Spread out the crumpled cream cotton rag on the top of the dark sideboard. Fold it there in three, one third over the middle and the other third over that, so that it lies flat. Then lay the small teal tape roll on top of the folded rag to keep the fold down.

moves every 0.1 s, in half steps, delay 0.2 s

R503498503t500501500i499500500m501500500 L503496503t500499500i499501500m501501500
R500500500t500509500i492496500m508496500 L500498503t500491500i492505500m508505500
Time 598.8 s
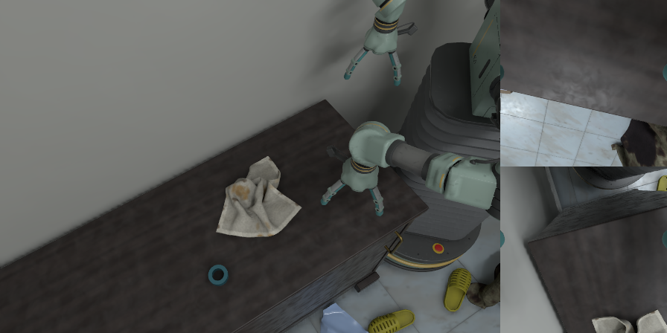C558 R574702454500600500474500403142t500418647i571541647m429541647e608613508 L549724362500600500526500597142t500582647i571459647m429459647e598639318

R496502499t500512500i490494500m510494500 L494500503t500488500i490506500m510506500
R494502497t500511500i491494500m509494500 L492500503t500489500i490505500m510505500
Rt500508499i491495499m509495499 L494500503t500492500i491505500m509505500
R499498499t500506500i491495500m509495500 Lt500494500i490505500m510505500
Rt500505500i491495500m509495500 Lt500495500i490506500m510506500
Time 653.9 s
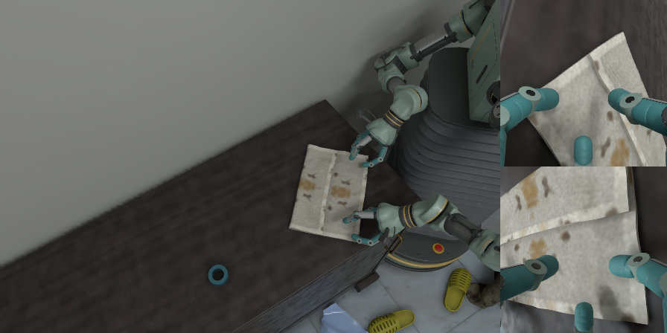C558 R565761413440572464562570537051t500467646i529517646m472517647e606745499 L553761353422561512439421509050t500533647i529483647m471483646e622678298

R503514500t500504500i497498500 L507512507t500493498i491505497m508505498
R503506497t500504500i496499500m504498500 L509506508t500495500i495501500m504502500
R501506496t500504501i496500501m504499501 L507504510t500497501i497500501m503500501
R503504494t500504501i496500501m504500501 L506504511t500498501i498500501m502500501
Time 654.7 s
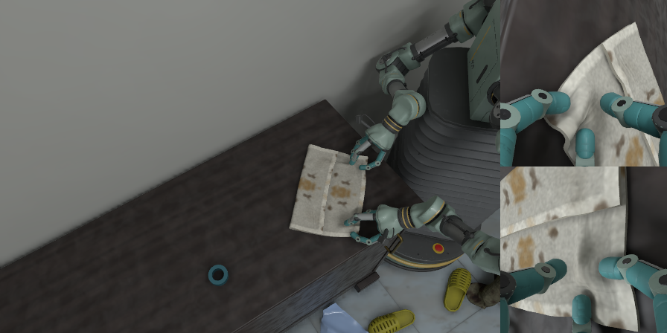C558 R566766412440572464561570537032t500475647i522510646m479510646e608746499 L555766355422561512440421510030t500525646i521491646m480490645e619683299

R504504496t500505500i495500500m505499500 L508504512t500495500i495500500m503500501
R503504497t500505500i495500500 L507504510t500495500i495499500m502500501
R503506497t500505500i495500500m504500500 L507504510t500496500i496499501m502500501
R504504498t500505500m504500501 L507504507t500495500i496499501m502499502
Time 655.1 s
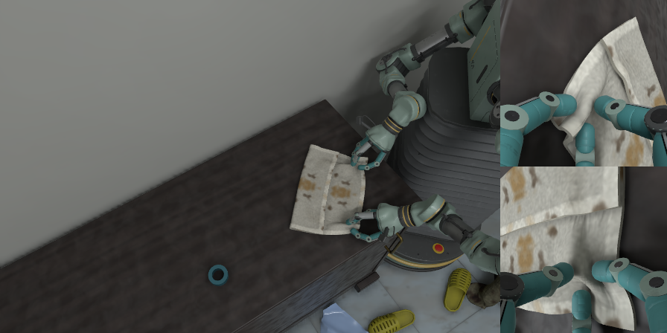C558 R566767411440572464561570537019t500482647i517507646m485507646e608747499 L555767356422561512440421510018t500519646i516494646m486494645e619685299

R506504500t500505500i496501501m504500501 L507504504t500495500i496499501m502499502
R504504501t500505500i496501501m504500501 L506504503t500495500i495499500m503499501
R506506503t500505500i496500501m505500501 L506504503t500495500i494499500m504500501
Rt500506499i495500500m505499500 Lt500495500i494499500m505500501
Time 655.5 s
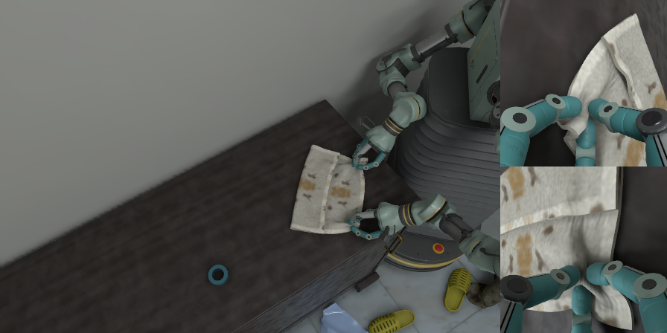C558 R566767411440572464561570537008t500488647i512504646m489504646e608747498 L556767357422561512440421510008t500513647i512497646m489496646e618686299

R504502501t500507499i494500500m506499500 L504502501t500494500i493499500
R501490501t500502498i493500499m507499499 L504490501t500498498i492500499m502498499
R501476501t500502498i495500499m508499499 L503476500t500498498i491500499m502498499
R501466501t500510496i490498496m510497495e492496488 L501466501i490501498
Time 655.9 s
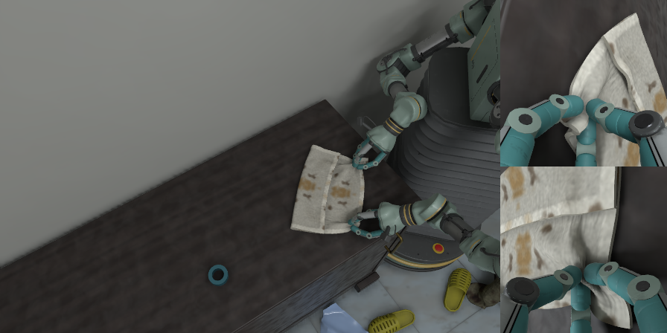C558 R567767411440571464561570537005t500489648i511503647m491502648e608747499 L557767357422561512440421510006t500511649i512498648m490498648e618686299

R503462500t500514494i484494491m515494490 L501462501i490502498
R504472501t500517491i479491486m520490485 L503470503t500494497i489504494m510503495
Rt500516491m520490486 Lt500489495i484508489m517507491
Rt500515492i480489487 Lt500486493i480510485m522510487
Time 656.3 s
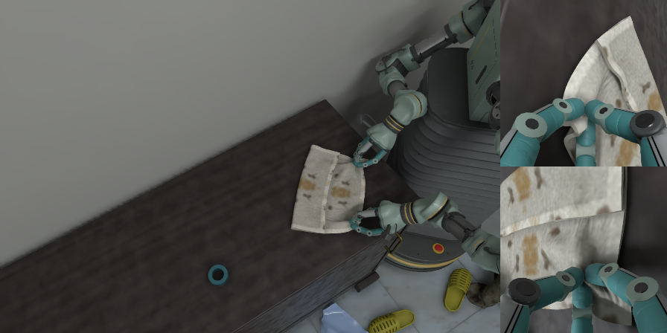C558 R567764411440572464562570537002t500492647i510505648m492503648e607746497 L556764357422562512439421509005t500510647i508497649m488496648e620683299

R501496501 L501496501
Lt500487493
hold
hold
hold
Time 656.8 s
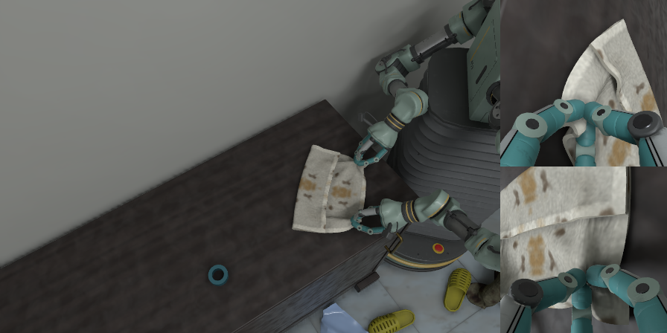C558 R567762411440572464562570537001t500494647i510506648m493502647e607746497 L557762357422561512439421509001t500507646i507498648m489496648e620682298

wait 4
R500494503 L499494501499500499500
R490482505498500490500 L486482503495500487500
R476468508495500482500 L472466507492500476500
R465456511495500473500 L459454511492500468500
R461454513492500471500 L454450515490500464500
R459456511492500468500 L454454517490500461500
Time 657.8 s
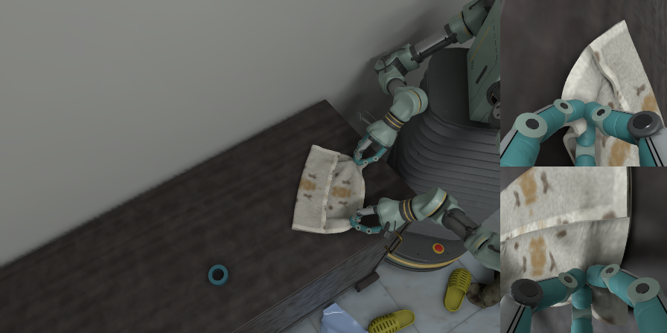C558 R565760411443574463564568536001t500494647i510506648m493502647e605745497 L555761357425565511435424511001t500507646i507498648m489496648e620681298

R459462511490500466500 L454460517490500458500
R459470511492500465500e469458501 L455468516490500455500
R459476511490500464500 L454476517490500452500
R459482511490500464500 L455482519490500452500
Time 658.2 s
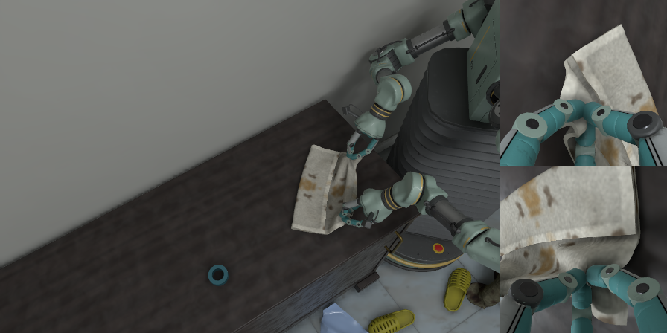C558 R559754413456581460575557534001t500494647i510506648m493502648e599737498 L547754359440580506422440515001t500507646i507498648m489496648e617682299

R459486511490500464500 L455488519490500452500
R461490513490500466500 L455492519488500454500
R461494513490500466500 L455494516488500454500
R461498513490500466500 L454496517488500454500e399530570
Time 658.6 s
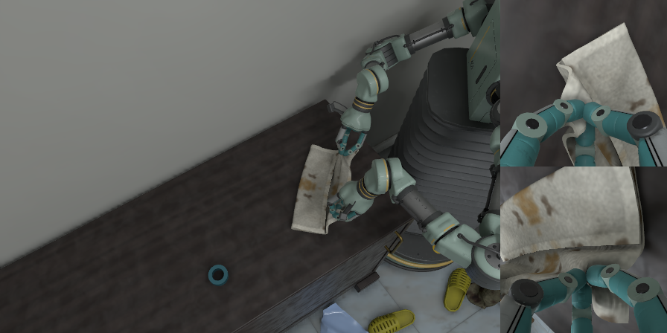C558 R553751415473586456585543531001t500494647i510506648m493502648e595731499 L540751361462592501409462517001t500507646i507498648m489496648e605692305

R458502513490500464500 L453500516490500455500e398516578
R458506513490502464500 L451506517488502457500e401510583
R458512513492502465500 L450510516487502455500e403506590
R457516514492502465500 L450514516487500455500e406508598
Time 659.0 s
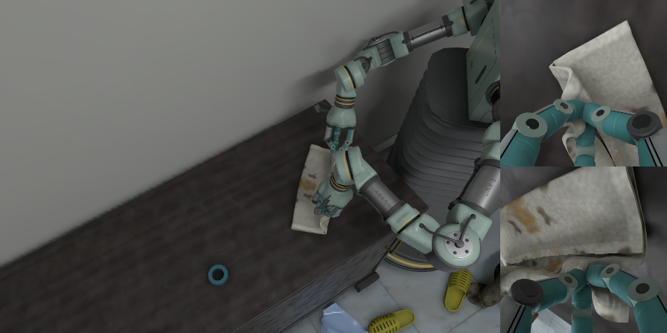C558 R546751416490587451592527529001t500494647i510506648m493502648e592726497 L533751364487599495403488519001t500507646i507498648m489495648e589697316

R457520514490500466500 L448518515487500455500
R458520513492500468500 L451520515489500459500
R465518511493500472500 L458520513490500466500
R479514511495500479500t500508494i485491490m514494490 L471512508492500476500t500494496i486506490m516507490
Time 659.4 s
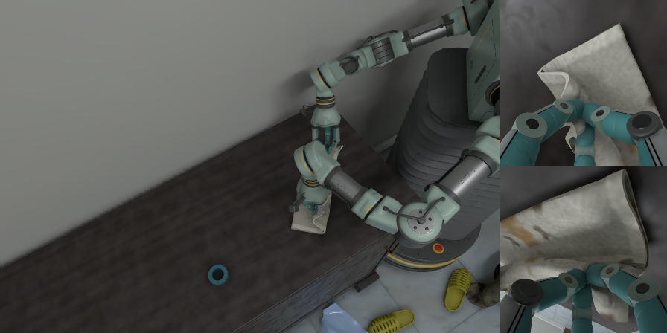C558 R539754418507584447596509528001t500494647i510506648m493502648e589721492 L525754366512599488403514519001t500506646i507498648m489495648e574698330

R492506512t500492499i500500496m498503497 L483506501t500509500i502497496m501499496
R500500511t500479500i515509498m482512499 L493498496498500496500t500519501i518488499m486490499
R502496513t500476501i519511499m481514500 L495496493t500524502i521485500m483488500
R502496513t500479501i518511501m479514501 L495496493t500520501i520486500m481488500
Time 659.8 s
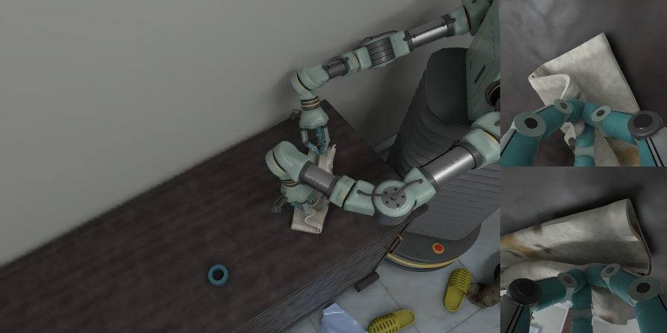C558 R535757419519580444596497528002t500493646i510505647m492502647e587715485 L519757367528595484407530518002t500507645i508498647m489495647e566698343

R502496513t500490500i509505501m489507500 L495496493t500510500i510494500m491495500
R501498514m496502500 L495498493
R502498515 L495496490
R502496515 L495496490
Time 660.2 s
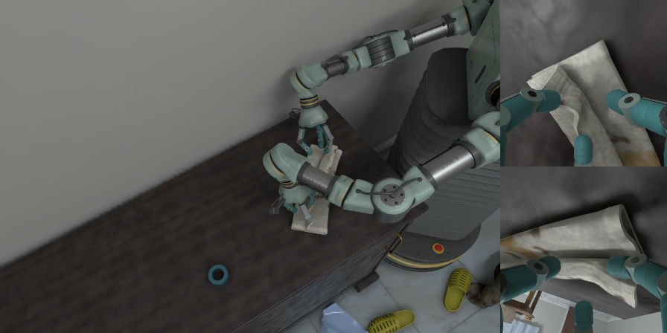C558 R534757421519580443596497528049t500467647i528516646m472516646e587715486 L518757366528595484407531518050t500532647i528483646m471483646e565699344

R503496517 L495496490
R501494514502500504500 L493494493502500504500
R495494512502500510500 L490494499502500510500
R486490509503500517500 L485490502504500520500
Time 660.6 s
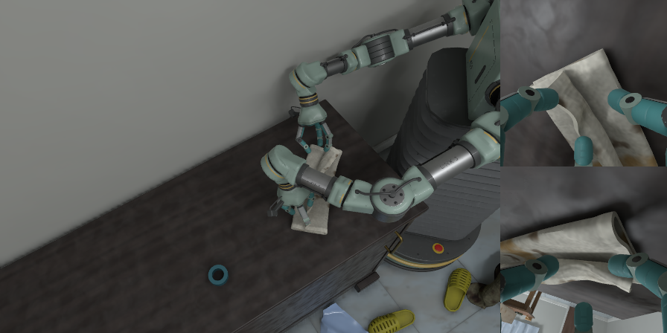C558 R534757423519580443596497528050t500467647i529516647m471516646e587715488 L516757364528595484407530518050t500533646i529483646m471483646e565699344

R479488511505500524500 L479488505507500528500
R474484511507500528500 L475484507508500535500
R472484512508500529500 L472484507510500539500
R471484511508500529500 L471482508510500539500
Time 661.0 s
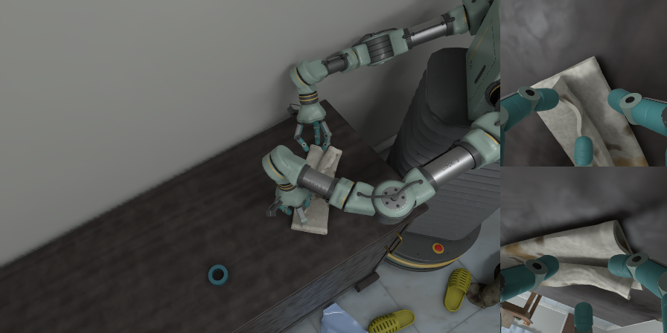C558 R531756425513582445596504528050t500467647i529516647m472516646e587715490 L514757364520597486404523519050t500533646i529483646m471483646e566699342

R474486511507500528500 L472484507508500535500
R481488509505500521500 L480486506508500527500
hold
L497494503502500507500
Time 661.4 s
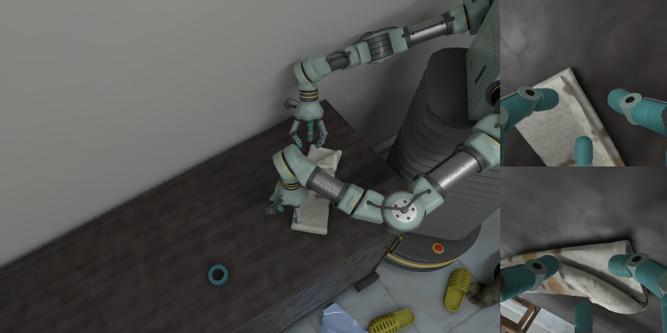C558 R526754427500586449594517529050t500467647i529516647m472516646e587716492 L508755365500600491402501520050t500533646i529483646m471483646e570702337

R501496501500500503500
hold
hold
hold
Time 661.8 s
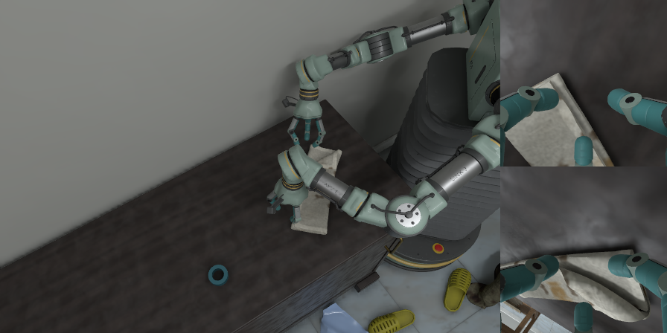C558 R524754427495586450593522529050t500467647i529516647m472516646e587716493 L506754366493600493402495520050t500533646i529483646m471483646e572702335

hold
hold
R506496503
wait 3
R519496488506500508500t500502500i498499500m501499500 L519496515505508507500
R536496473511498518500t500505500i495497500m504498500 L535496527508518512500
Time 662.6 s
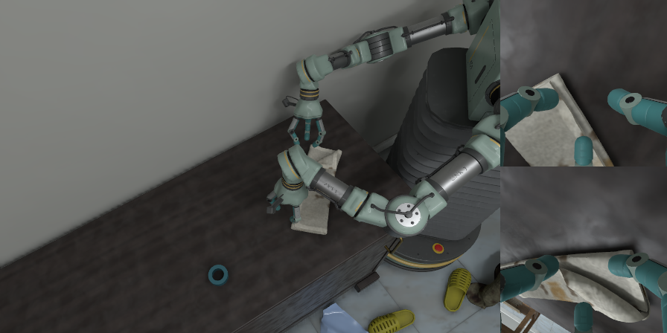C558 R524754427495586450593522529050t500467647i529516647m472516646e587716493 L506754366493600493402495520050t500533646i529483646m471483646e572702335

R554494457517496529500 L551496539512526517500
R562492448520496535500t500505500i495497500m504498500 L558494546515530519500
R564492445521496536500t500505500i495497500m504498500 L561494549516532521500
R566492444523496535500t500505500i495497500m504498500 L563496550515534522500
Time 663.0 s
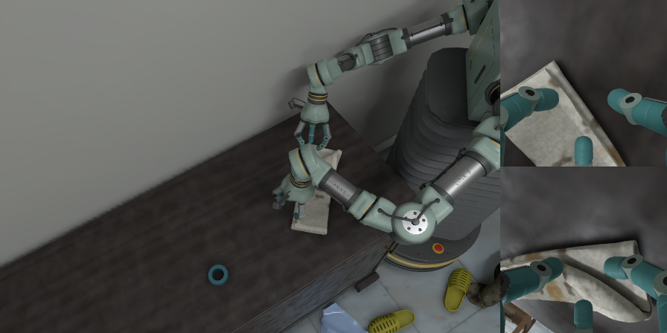C558 R529754423487588455590530532042t500471647i525514647m475515646e588719494 L511754370487599498405488528050t500533646i529483646m471483646e575703331

R566494444523494535500t500505500i495497500m504498500 L561496551515534522500
R564496445523494535500t500505500i495497500m504498500 L560498550516534521500
R558500452520496532500t500505500i495497500m504498500 L554500545515530519500
R548504460517496526500t500505500i495497500m504498500 L545506536513524515500
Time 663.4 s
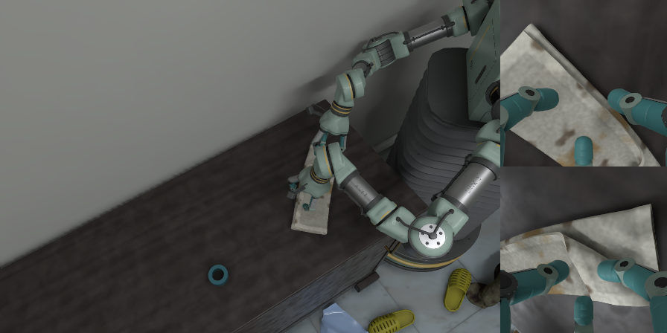C558 R538753414470589466582542538030t500478647i519511647m479512646e590722492 L520754378476596510414474543050t500533646i529483646m471483646e583705323

R536512473511498518500t500505500i495497500m504497500e510518471 L534514526509518511500
R523520484506498511500t500505500i495497500m504497500 L522520518
R514526491t500505500i495497499m504497500 L512526511503506503500
R507528498503500503500t500505500i495497499m504498500 L506528505
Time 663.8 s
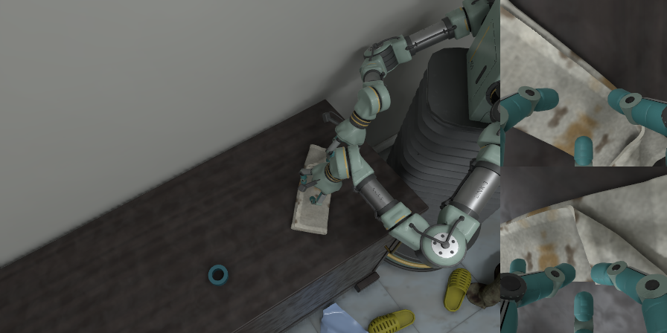C558 R545754408458587473575549544018t500484647i514508647m483510646e591724488 L527755383470593520423464552050t500533646i529483646m471483646e589707318

R503528500501500501500t500505500i495497500m504498500 L504528504
R504530501t500505500i496498500m504498500 L504528501
R504526501t500505500i496498500m504498500 L504524501
R503522503t500505500i496498500m504497500 L501520501
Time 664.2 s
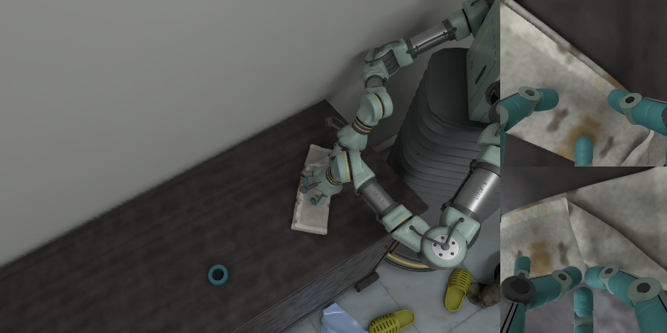C558 R546759407457587475574550545006t500490647i508504647m488507647e593727486 L527760384469593521424463553050t500533646i529483646m471483646e591709318

R501518501t500505500i495497500m505497500 L501516501
R500514503t500506499i494496499m505497500 L503514503
R499510507500502500500t500507499m505497500
R498504511499506501500m507496499
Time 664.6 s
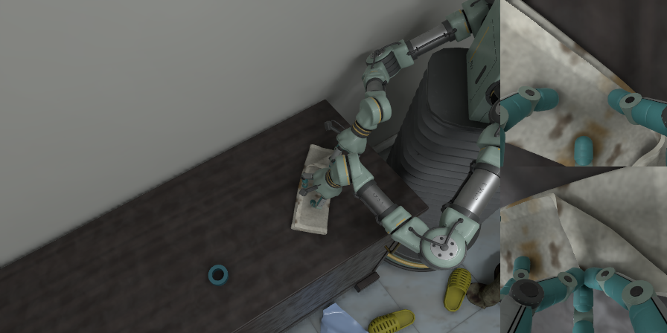C558 R546763407457587474574550545000t500493648i506504649m492505647e594729487 L527764384470593521424463553050t500533646i529483646m471483646e591711318

R491500522499512501500m508496498 Li499500500
R486500530500516503500t500509496i491494495m508496495 L501500501
R479498538500520503500t500514492i484490490m515492490
R476498543499522504500t500519489i478487485m520489486 Lm501499500
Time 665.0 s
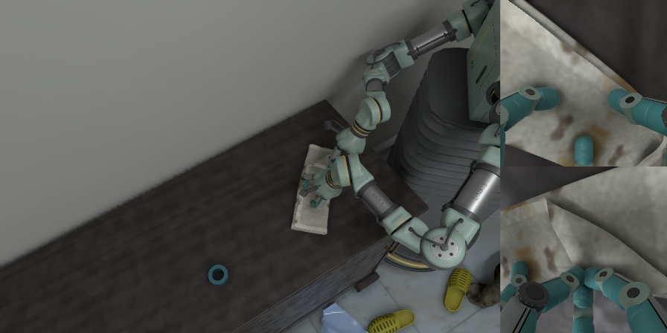C558 R545764409456586476575551542000t500494650i506504649m493504649e594730487 L528764384469593521424463553050t500533646i529484646m471484646e591711318

R474498546499524504500t500519489i478486485m521488486 Li499499500
R474498546499526504500 Li499499501m501498501
R475498545499526504500
R476498543499524504500e506508508 Li499499501m502498501
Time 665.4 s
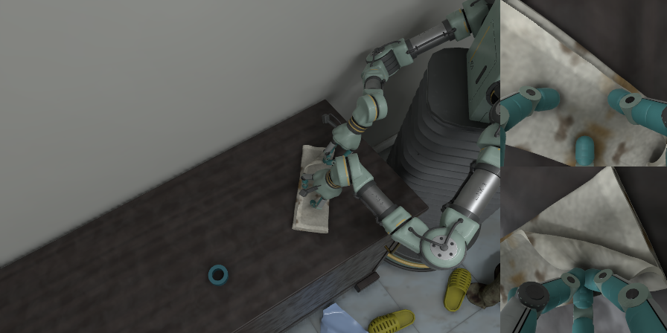C558 R541764415451585481579552532000t500495649i504504649m493503648e594731490 L527765384469593522424463553050t500533646i529484646m471485646e591712318

R475500545499524504500i479486484
R475498545499524504500 Li500498500
R476498543500524503500
R476498543500524503500 Lm503497499
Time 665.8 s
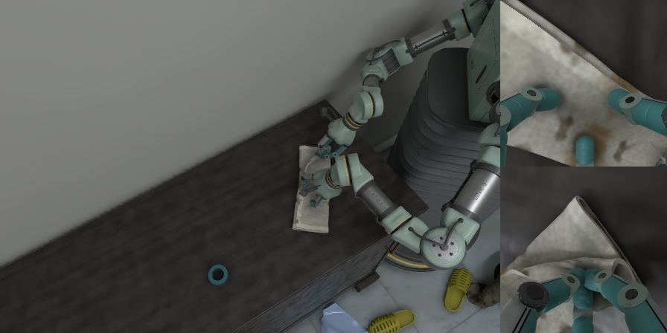C558 R537764422447584487581554521000t500495649i504504649m493503648e595732492 L527764384469593522424462553050t500533646i528484647m470484647e591711318

R476496543499524504500
R476492543499524507500
R476486543500522508500 Li502498500
R476482541500522508500
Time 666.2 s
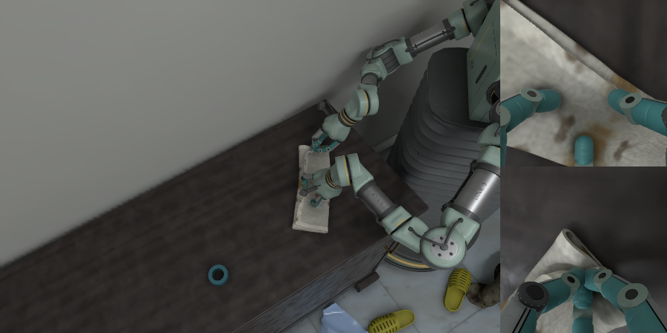C558 R533764429445583493582556510000t500495649i504504649m493503648e596732494 L527764384469593522424462553049t500533646i527484646m471484646e591711318

R477476536499520510500 L501498499
R478470529499518510500 L501494499i502498501
R478458518499514513500 L501480499
R478450507500508511500 L503468500i503499501
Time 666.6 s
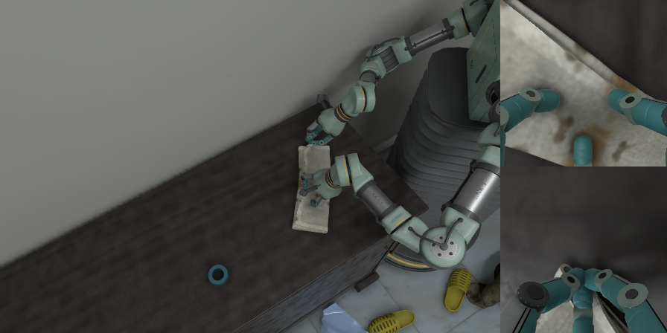C558 R528761436440580500580560500000t500495649i504504649m493503648e596732496 L527764384469593522424463553049t500533646i528483646m472483646e591711318

R480448498500504511500 L503462500i502499501
R483456495500502508500 L504464501i501500500m499500500
R493470496500500506500t500501498i499498498m503499498 Li499501499m499502500
Rt500500498i500498498 Lm498502500
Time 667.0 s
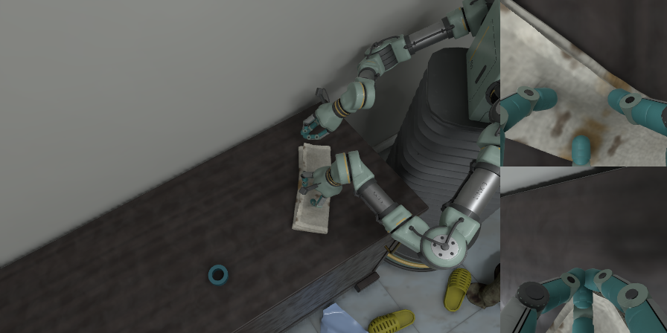C558 R524754437436577503576564496000t500495649i504504649m493503648e594729495 L527761384469593521424463553051t500533646i530482647m473482646e591710318

R501492501i499499498m503499498 Li499501500
Rt500503498i497498498m504498498 L501496501
Rt500505497i495497496m507497496
Ri494496496
Rt500505497
R501494501 L501492501t500505500i504498500m496498500
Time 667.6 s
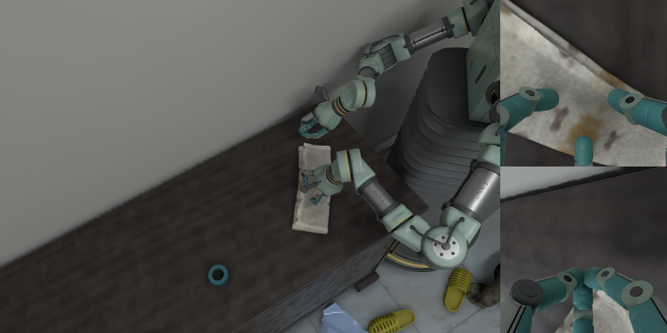C558 R523752436434575503575566496000t500493647i506505648m493504648e593728494 L527759384469593521424463553050t500533646i529483647m471484646e591709318

R500478500t500497499i501500498m500501498 L497474497500498503500t500513500i511494500m489493500
R497458500t500483500i514508500m487508500 L490448490t500521500i518490500m482490500
R496432499500498503500t500475499i520511499m480512499 L481416482500494506500m485491500
R493412499t500478500i521512500m480512500 L475392477500492506500
R489396498499496504500 L471376473500490506500
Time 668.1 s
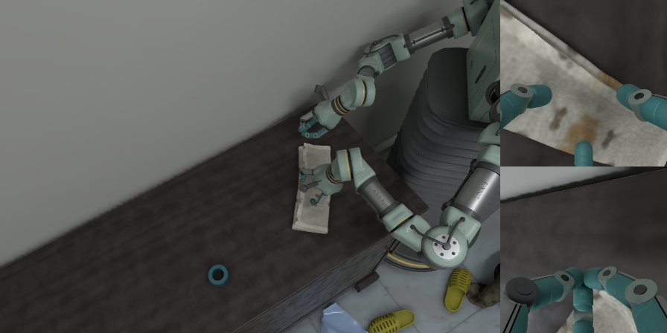C558 R523750436434575504575566496005t500488647i508506647m491505647e592727494 L527756384469593521424462553072t500545647i538478647m462478647e590707317

R486392498i507504500 L465370470500488508500
R480402498499494504500t500499500i502501500m498501500 L450380457500484511500
R474418495500494506500 L436400443502478515500
R467448494500490508500i500499500 L418438427504470520500
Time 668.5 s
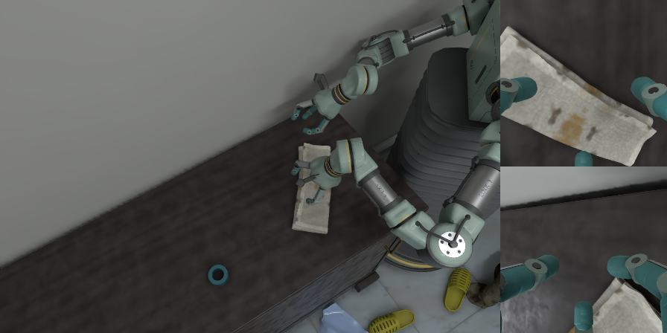C558 R521735436433574502574567497050t500467647i528517647m472516647e589720493 L522738379465591520423460549092t500554646i547473647m453473646e588700317

R461472492499490510500 L406470419504466522500
R457492493499488510500 L399494412504462525500
R454500493499488510500 L395504411502462527500
R454502493499488510500 L395508411501460528500
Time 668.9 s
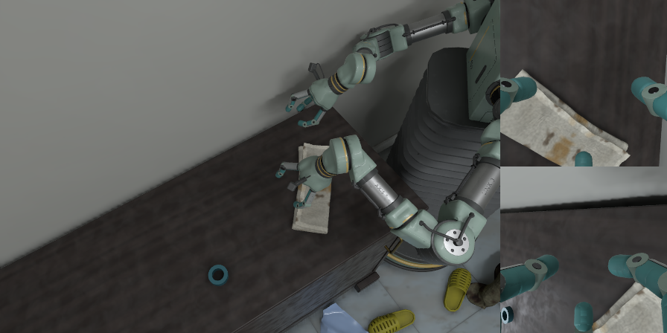C558 R516725435431572499572569501050t500467647i529517647m471517647e586712492 L509726369454587516421452537092t500554646i547473647m453473646e587696317

R457504493499488510500 L395510411501460528500
R457504493499488510500 L395510411501460528500
R457504493499488510500 L395510411502462527500
R457504493498488511500 L395510411502462527500
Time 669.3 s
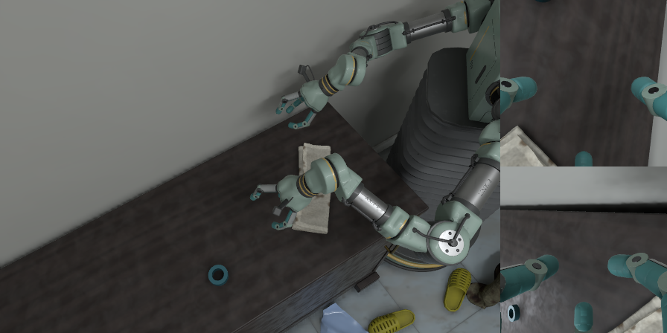C558 R508726433427568494568573505050t500467647i529516647m471517647e585710493 L491727354440580506422440519092t500554646i547473647m453473646e586699318

R457504493498488511500 L395510411501462528500
R457504493498488511500 L393510412503460530500
R457502493499488510500 L396508415501462528500
R461502492499490510500 L404508422502464527500
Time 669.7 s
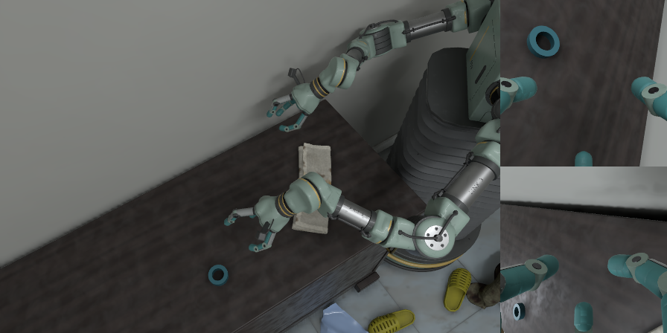C558 R500727432424564489564577509050t500467647i529516647m471517647e585709493 L474729339430571493429430502092t500554646i547473647m453473646e581703324

R466502493499490507500 L417506431501468523500
R474500495499492507500 L434504447501474520500
R482498499 L453502462501482514500
L472500480499488510500
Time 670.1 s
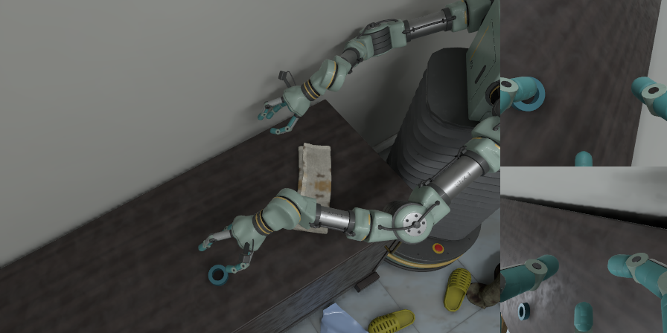C558 R493728430422560484559580512050t500467647i529516647m471517647e584708492 L457731326423561480441421487093t500555646i547473647m453473646e573705335

hold
hold
hold
L506494503500500500500
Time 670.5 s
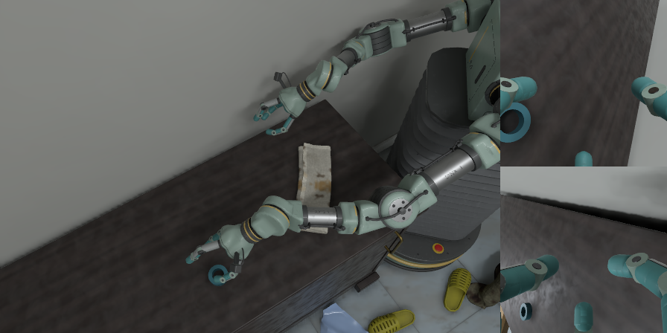C558 R490728430421559482557581513050t500467647i529516647m471517647e584707492 L450731320422556473447417482093t500555646i547473647m453473646e567703342

hold
hold
L506496503
R503502503 L506500503
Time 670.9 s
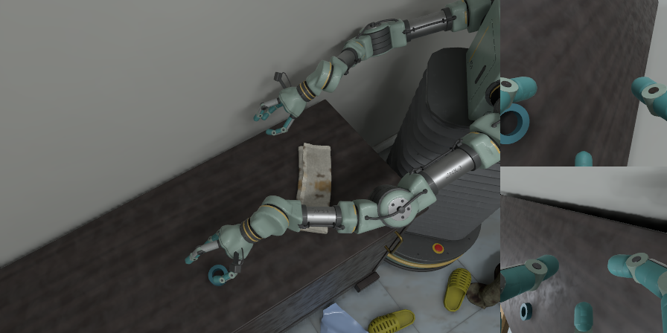C558 R490728430421559482557581513050t500467647i529516647m471517647e584707492 L450731320422556473447417482093t500554646i547473647m453473646e567702342

R504514501e501520493 L506514503e492516512
R504534501e501540493 L506532503e493536510
R504552501e501558493 L506552503e493554510
R501562501e501564493 L506562503e493562510
R501564501e500562494 L506562503e493562510
